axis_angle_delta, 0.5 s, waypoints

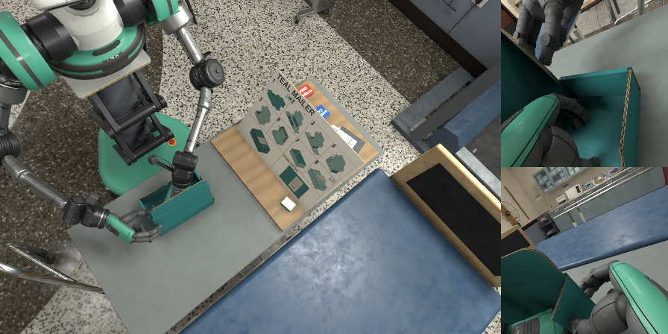R 561 -182 132, 19 87 -45, 98 -21 0, 35, tips 14 22 125, 24 71 126, 7 72 126, -10 40 66, -21 39 59. L 529 -103 17, -2 -2 -100, -57 82 0, 50, tips 13 -13 124, 24 -80 125, 6 -77 124, -10 -42 59, -22 -41 54. Base. Camera 842 -184 1141, -21 32 -92, 64 76 12

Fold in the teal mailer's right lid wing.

right position: 1.3 0.3 0.2; rotation: -0.47 0.88 0.03 0.5; gripper: 1.2; thumb: 0.1 1.1 -0.1; index: 0.0 -0.4 -0.1; middle: 0.0 0.0 0.0; ring: 0.0 0.0 0.0; little: 0.0 0.0 0.0
left position: 0.1 0.3 -1.4; rotation: 0.65 -0.75 0.15 5.6; gripper: 3.3; thumb: 0.2 -0.7 0.0; index: 0.0 0.3 0.0; middle: 0.0 0.1 0.0; ring: 0.0 0.0 0.0; little: 0.0 0.0 0.0
base: 0.0 0.0 0.0
